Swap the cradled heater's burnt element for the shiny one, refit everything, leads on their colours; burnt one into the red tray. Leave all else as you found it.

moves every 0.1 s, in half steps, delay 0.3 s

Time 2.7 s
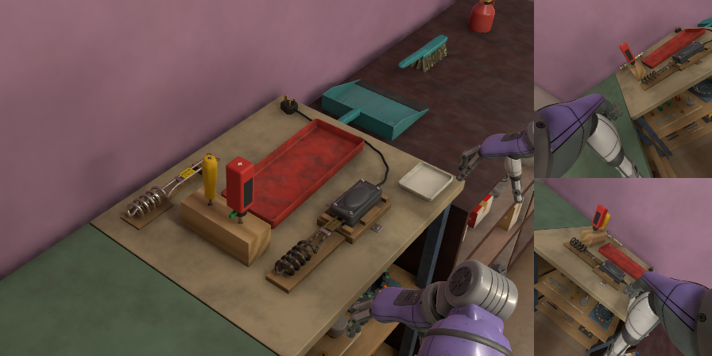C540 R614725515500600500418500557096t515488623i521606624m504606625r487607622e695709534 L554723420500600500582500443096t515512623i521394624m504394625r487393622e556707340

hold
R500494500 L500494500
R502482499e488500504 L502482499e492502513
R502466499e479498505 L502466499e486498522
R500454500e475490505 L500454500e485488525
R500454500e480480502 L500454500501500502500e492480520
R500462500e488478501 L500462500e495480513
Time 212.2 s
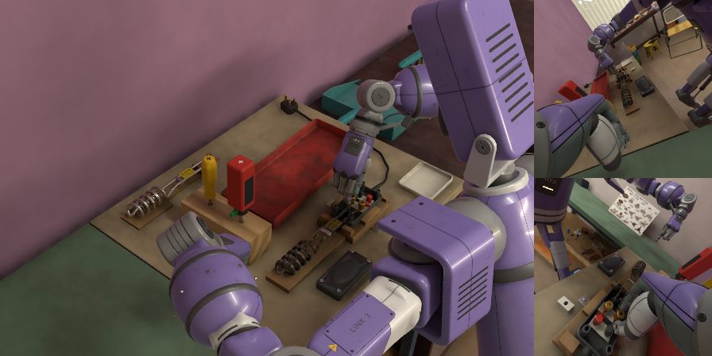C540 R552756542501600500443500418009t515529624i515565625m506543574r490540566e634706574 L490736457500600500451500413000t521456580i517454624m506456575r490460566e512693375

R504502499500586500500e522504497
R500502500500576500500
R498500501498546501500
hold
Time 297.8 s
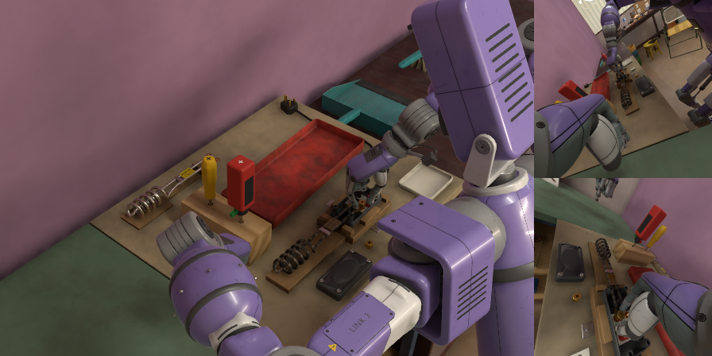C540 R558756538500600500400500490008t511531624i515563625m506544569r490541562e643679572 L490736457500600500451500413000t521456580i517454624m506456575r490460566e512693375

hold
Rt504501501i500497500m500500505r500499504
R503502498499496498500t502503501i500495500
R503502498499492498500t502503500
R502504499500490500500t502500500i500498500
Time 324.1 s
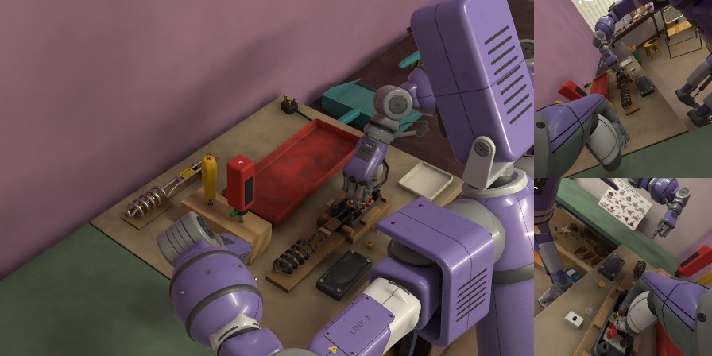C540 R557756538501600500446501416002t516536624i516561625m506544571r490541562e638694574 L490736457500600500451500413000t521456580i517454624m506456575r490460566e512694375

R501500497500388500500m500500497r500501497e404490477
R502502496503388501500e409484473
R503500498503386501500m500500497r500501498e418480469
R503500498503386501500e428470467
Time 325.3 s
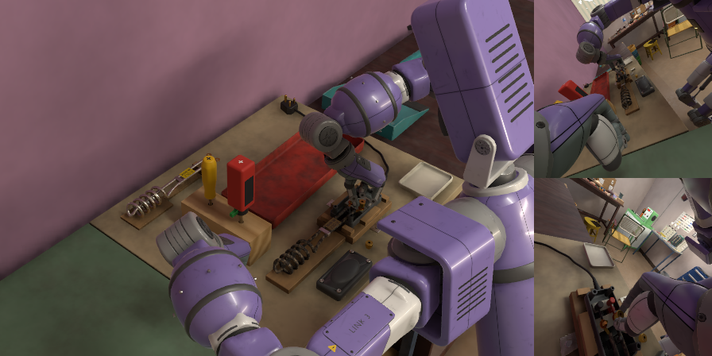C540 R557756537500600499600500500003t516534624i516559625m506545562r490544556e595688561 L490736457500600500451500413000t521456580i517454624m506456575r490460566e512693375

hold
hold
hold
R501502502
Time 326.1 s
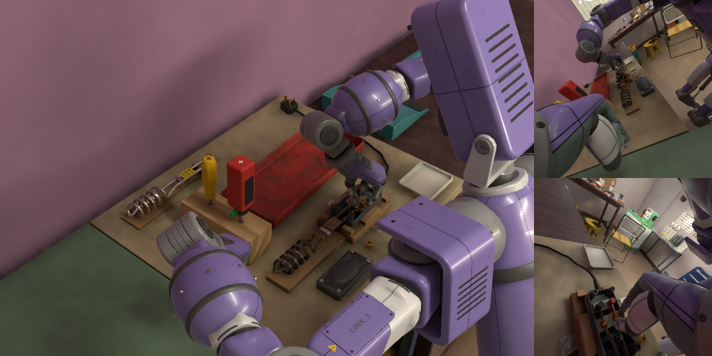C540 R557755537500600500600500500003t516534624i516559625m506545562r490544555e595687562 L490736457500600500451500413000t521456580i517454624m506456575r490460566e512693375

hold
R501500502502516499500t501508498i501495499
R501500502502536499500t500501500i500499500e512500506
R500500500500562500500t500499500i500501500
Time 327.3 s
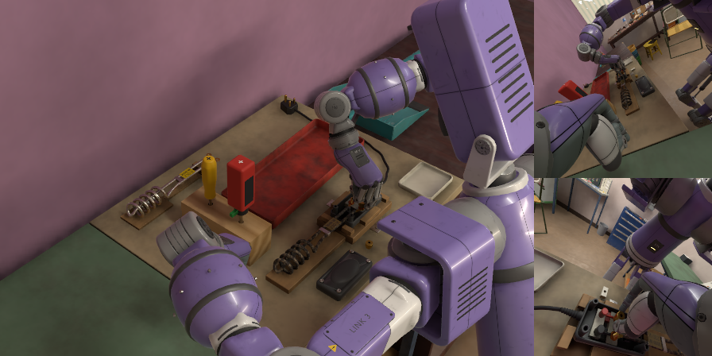C540 R557756537501600501554500416008t515530625i516563625m506545562r490544555e609689569 L490736457500600500451500413000t521456580i517454624m506456575r490460566e512693375

R501500502501598502500m500500504r500499505e584478505
R501500502501602502500m500502505r500499504
R501500502501598502500m500500506r500500503e562452491
R502500499498578501500r500500502e534446486
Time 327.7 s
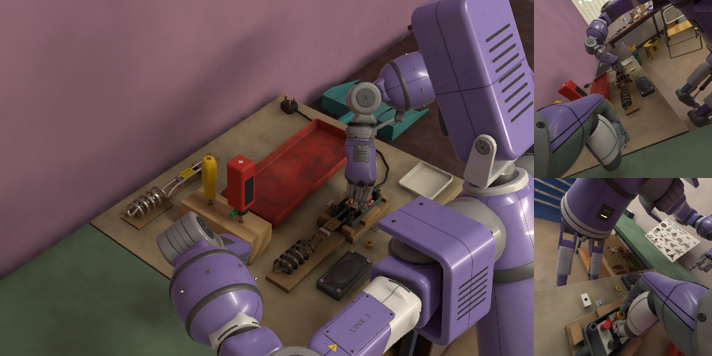C540 R557756538501600501483501402009t515530625i515564625m507543566r490541561e626687573 L490737457500600500451500413000t521456580i517454624m506456575r490460566e512693375

R502500499498560501500
R503500501500552500500t502497500e486420473
R501502502502548499500t501497500e461400461
R501500502502540499500e465424466
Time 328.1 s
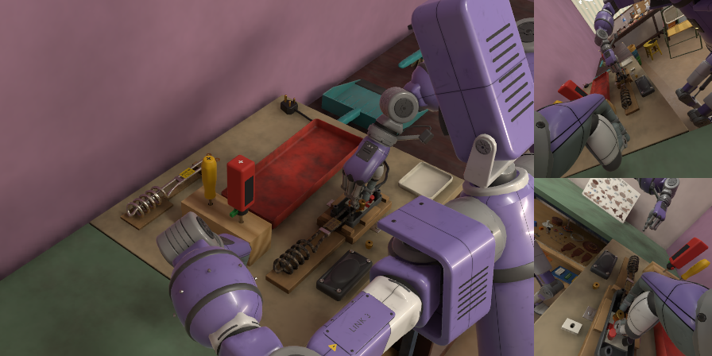C540 R557756538500600500424501435008t514531624i515564625m507544572r490540565e639678572 L490737457500600500451500413000t521456580i517454624m506456575r490460566e512693375

R502500496499534498500t499500500m500500501e492476488
R502500496497530499500r500500501
R500500500500530500500
R501500502500532500500t503500500e535566527
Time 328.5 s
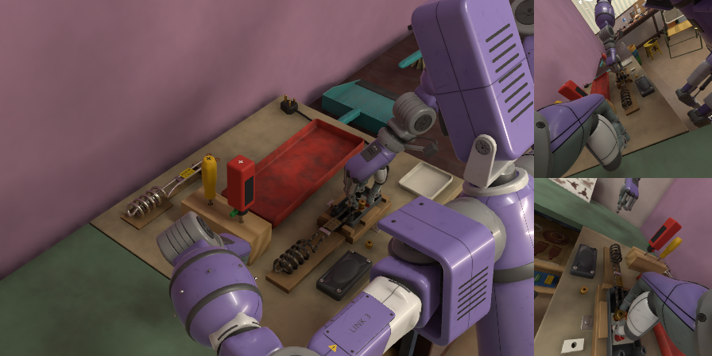C540 R557756538500600501406501465011t516528624i515564625m507544573r490540565e634661565 L490736457500600500451500413000t521456580i517454624m506456575r490460566e512693375

R501500502500532500500t504499500
R499500503501526502500e517546515
R498500501501516502500t501499500
hold
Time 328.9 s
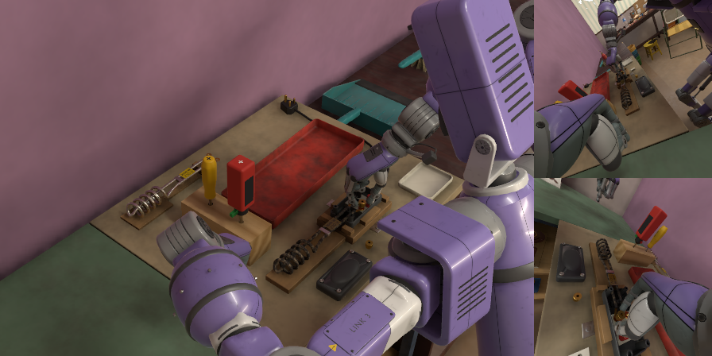C540 R558756537501600500401501487009t513530624i515564625m507544574r490540566e639669569 L490736457500600500451500413000t521456580i517454624m506456575r490460566e512693375

Rt499500500
hold
R501500502500498500500t499503500i500498500
R501500502500496500500t500504500i500496500e503508501
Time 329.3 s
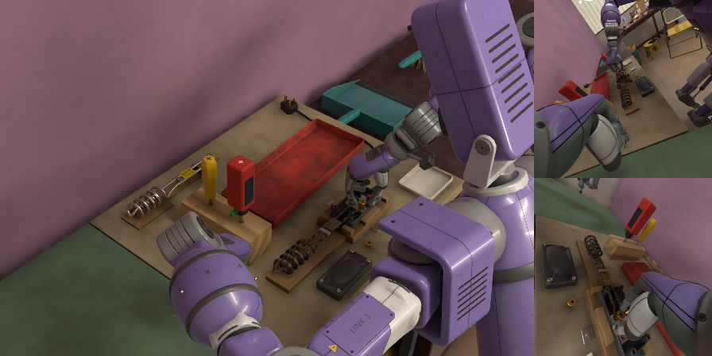C540 R558756538500600500400500500010t516529624i515564625m507544574r490540566e642675571 L490736457500600500451500413000t521456580i517454624m506456575r490460566e512693375

R500500500500494500500e507508503
R500502500500490500500t500504500i500496500e507508503
R500502500500484500500i500501500e506508501
R500500500499474498500t500503500e509512503
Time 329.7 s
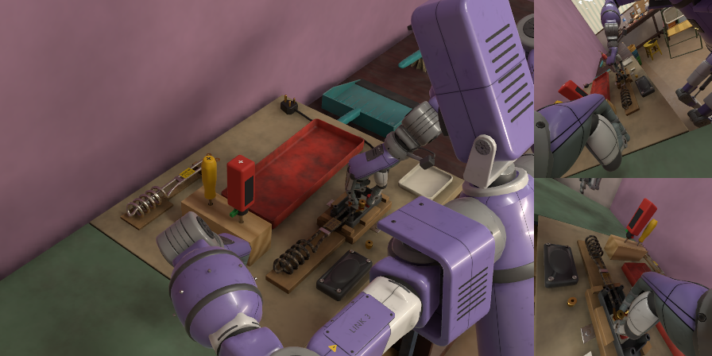C540 R558756538500600500400500498006t515532624i515562625m507544574r490540566e642676571 L490736457500600500451500413000t521456580i517454624m506456575r490460566e512693375

R500502500499462498500t499500500i500497500e511518505
R498502501500450500500t500505499i501491498m500500499r500500499e499516503
R498500501501442502500t500510497i502485496m500500497r500500497e499528506
R498500501501438502500t501511496e500550510
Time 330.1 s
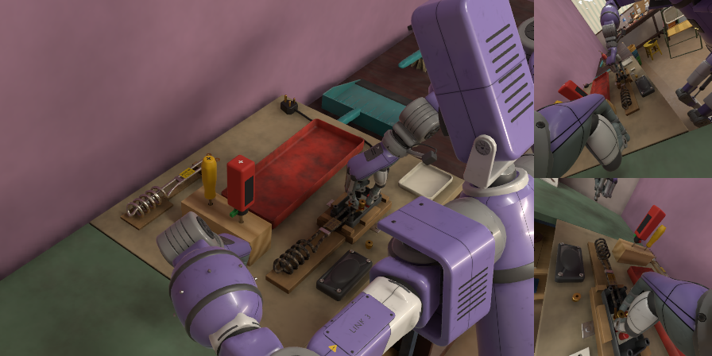C540 R558756538501600500402501482004t516534624i515563625m507544574r490540566e644678572 L490736457500600500451500413000t521456580i517454624m506456575r490460566e512693375

R500500500500430500500t501512496i502486495m500500497r500500497e489572512 Le498502501
R502500499500414500500m500500497r500500497
R502500496498402501500m500500497
R502500496500394500500m500500497r500500497
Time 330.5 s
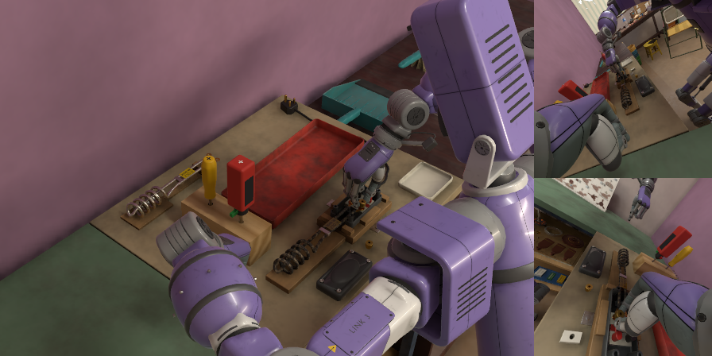C540 R557756538500600501418501443002t515535624i515560626m507544572r490541564e644685573 L490737457500600500451500413000t521456580i517454624m506456575r490460566e512693375

R502500496500388500500m500500497r500501497e407520496
R501500497500388500500
R503500498500388500500t504511496m500500497r500501497e400502482
R503502498502388499500e404490477
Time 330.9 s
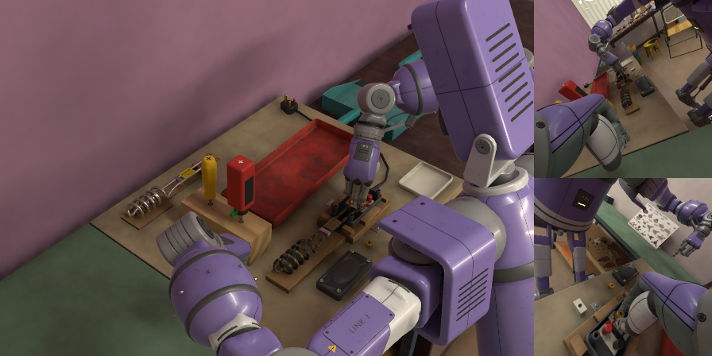C540 R557756538500600500478500402001t513536624i516560625m507544568r490541560e633696574 L490736457500600500451500413000t521456580i517454624m506456575r490460566e512693375

R504500499502390499500t505512496m500500497r500501498e412482471 Le501498502
R504500499502390499500
R503500501503388501500e434466468
R503502501503388501500e439442464
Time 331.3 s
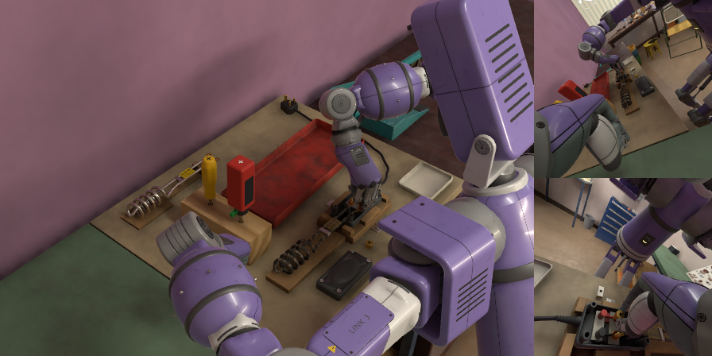C540 R557756537500600499558500419001t514535624i516558625m507544565r490542557e612697570 L490737457500600499451500413000t521456580i517454624m506456575r490460566e512694375

R504500502502406499500e462450473
R502500503500448500500
R502500503500484500500i502490497m500501499r500501499
R502498503
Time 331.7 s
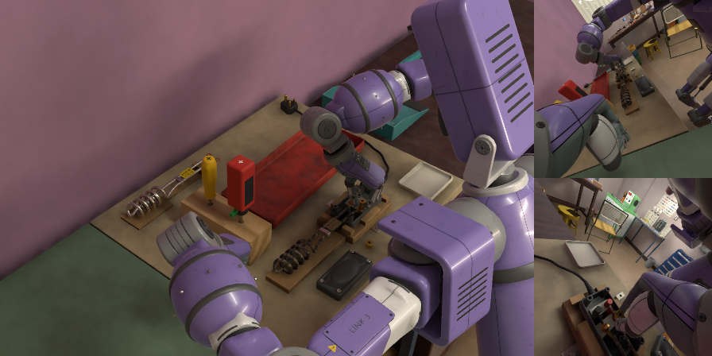C540 R557756537500600500599500487002t515534624i516558625m507544563r490543556e597690563 L490736457500600500451500413000t521456580i517454624m506456575r490460566e512693375

R501496502
R501494502
R501494502
hold
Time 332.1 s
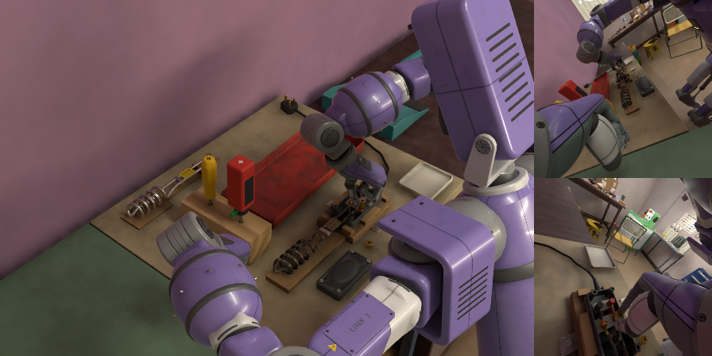C540 R558755537500600500600500502002t515534624i516558625m507545563r490543555e595687561 L490737457500600500451500413000t521456580i517454624m506456575r490460566e512693375

R501498502
hold
hold
R501498502t504513496i501490496
